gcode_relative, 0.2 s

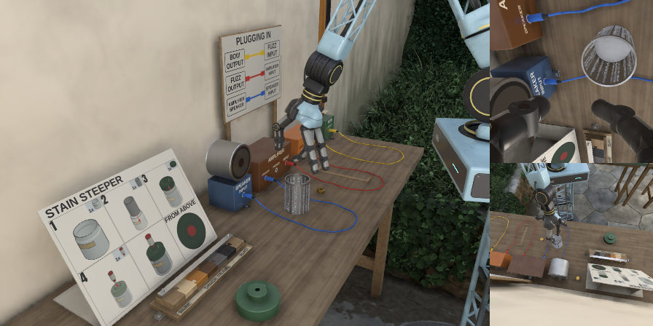R 592 -103 214, 35 -1 -93, -80 51 -31, 45, tips 0 -36 176, 30 125 157, 0 33 178, -30 125 157. Camera 452 1069 690, 21 -89 -40, -97 -22 -3

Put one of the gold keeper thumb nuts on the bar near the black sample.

G91 G1 X-24.1 Y-41.0 Z-11.4 A-0.6 B3.3 C-2.6 S45.8
